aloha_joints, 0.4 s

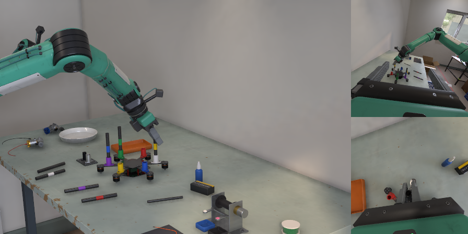R joints -57 135 34 96 -101 42 69, 705 -396 109, 49 -12 -87, -24 -97 1, 11. L joints 51 28 -29 108 -74 58 -32, 565 17 351, 4 -100 -7, -100 -4 1, 110. Torso joints 579. Camera -431 -1907 731, 60 75 -28, 77 -63 -3
[0.882, 0.480, -0.513, 1.891, -1.284, 1.015, -0.554, 1.00, -1.002, 2.351, 0.586, 1.677, -1.770, 0.729, 1.206, 0.10, 0.579]

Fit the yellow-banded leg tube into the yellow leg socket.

[0.882, 0.481, -0.512, 1.892, -1.284, 1.015, -0.554, 1.00, -0.992, 2.346, 0.588, 1.679, -1.759, 0.732, 1.194, 0.00, 0.579]
